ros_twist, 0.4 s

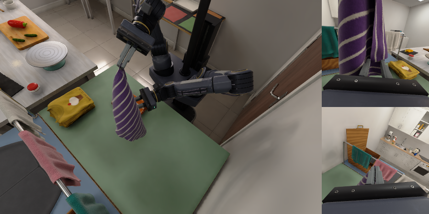R 565 58 1402, 90 26 -34, 39 -82 42, 2. L 551 34 1105, 90 -42 -11, -42 -91 0, 29. Base. Camera 773 366 1747, -43 -29 -86, -65 75 7

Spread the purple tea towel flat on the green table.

right_twist: {linear: {x: 0.000, y: 0.000, z: 0.000}, angular: {x: 0.00, y: 0.00, z: 0.00}}
right_gripper: {position: 0.000}
left_twist: {linear: {x: 0.001, y: -0.002, z: 0.000}, angular: {x: 0.00, y: 0.00, z: 0.00}}
left_gripper: {position: 0.029}
cmd_vel: {linear: {x: 0.000, y: 0.000}, angular: {z: 0.000}}
